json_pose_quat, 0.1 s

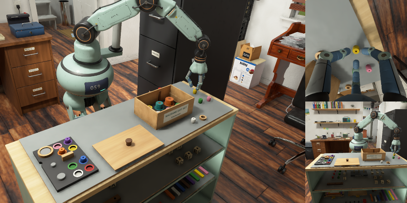R 407 440 859, 0 1 -100, 82 57 1, 33, tips 0 -24 146, 21 12 147, -21 12 147. Base. Camera 1259 -538 1506, -67 53 -52, 59 81 6
{"arm": {"position": [0.407, 0.440, 0.859], "rotation": [0.001, -0.464, -0.886, -0.006], "gripper": 0.033, "thumb": [0.000, -0.024, 0.146], "index": [0.021, 0.012, 0.147], "middle": [-0.021, 0.012, 0.147]}, "base": [0.000, 0.000, 0.000]}

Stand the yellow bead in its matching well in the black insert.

{"arm": {"position": [0.407, 0.440, 0.848], "thumb": [0.000, -0.025, 0.147], "middle": [-0.021, 0.013, 0.147]}}
